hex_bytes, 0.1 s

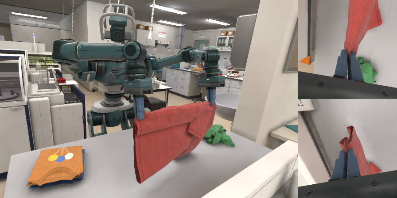R -18 206 516, 12 98 -16, -54 20 81, 4. L 300 206 728, 11 98 -17, -54 20 82, 4. Base. Camera 1292, 2 27 96, 100 -6 0

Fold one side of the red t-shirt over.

7EA7B77898497FC800F177E07C57878357ED807F27800800800
